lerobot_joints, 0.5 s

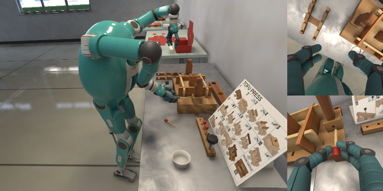R joints 99 34 -131 129 -8 -78 -118, 418 -43 856, 77 37 -52, 28 -93 -25, 9, tips 0 -14 145, 12 10 145, -12 15 146. L joints 56 96 -25 129 -70 99 8, 310 330 1068, 1 0 -100, 71 -70 0, 56, tips 0 37 146, 12 -36 147, -12 -36 146. Torso joints 482. Base. Camera 578 -968 1418, -32 80 -51, 94 35 -5
{"right_j1.pos": 99.0, "right_j2.pos": 33.9, "right_j3.pos": -130.9, "right_j4.pos": 129.1, "right_j5.pos": -8.0, "right_j6.pos": -77.5, "right_j7.pos": -117.5, "right_grip.pos": 7, "right_thumb_x.pos": 0.0, "right_thumb_y.pos": -13.5, "right_thumb_z.pos": 144.9, "right_index_x.pos": 11.5, "right_index_y.pos": 10.4, "right_index_z.pos": 145.2, "right_middle_x.pos": -11.5, "right_middle_y.pos": 14.9, "right_middle_z.pos": 146.3, "left_j1.pos": 55.6, "left_j2.pos": 96.3, "left_j3.pos": -25.4, "left_j4.pos": 129.0, "left_j5.pos": -70.5, "left_j6.pos": 98.8, "left_j7.pos": 8.3, "left_grip.pos": 44, "left_thumb_x.pos": 0.0, "left_thumb_y.pos": 36.9, "left_thumb_z.pos": 145.6, "left_index_x.pos": 11.5, "left_index_y.pos": -35.9, "left_index_z.pos": 146.8, "left_middle_x.pos": -11.5, "left_middle_y.pos": -36.1, "left_middle_z.pos": 146.4, "t1.pos": 482.2, "forward.pos": 0.0, "left.pos": 0.0, "turn_left.pos": 0.0}

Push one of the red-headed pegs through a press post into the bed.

{"right_j1.pos": 96.5, "right_j2.pos": 35.0, "right_j3.pos": -128.6, "right_j4.pos": 125.8, "right_j5.pos": -9.5, "right_j6.pos": -74.1, "right_j7.pos": -121.7, "right_grip.pos": 0, "right_thumb_x.pos": 0.0, "right_thumb_y.pos": -9.1, "right_thumb_z.pos": 143.3, "right_index_x.pos": 11.5, "right_index_y.pos": 10.2, "right_index_z.pos": 144.9, "right_middle_x.pos": -11.5, "right_middle_y.pos": 9.4, "right_middle_z.pos": 144.6, "left_j1.pos": 55.7, "left_j2.pos": 96.4, "left_j3.pos": -25.3, "left_j4.pos": 129.1, "left_j5.pos": -70.3, "left_j6.pos": 98.7, "left_j7.pos": 8.3, "left_grip.pos": 45, "left_thumb_x.pos": 0.0, "left_thumb_y.pos": 37.8, "left_thumb_z.pos": 145.6, "left_index_x.pos": 11.5, "left_index_y.pos": -36.0, "left_index_z.pos": 146.8, "left_middle_x.pos": -11.5, "left_middle_y.pos": -35.8, "left_middle_z.pos": 146.4, "t1.pos": 481.4, "forward.pos": 0.0, "left.pos": 0.1, "turn_left.pos": 0.0}
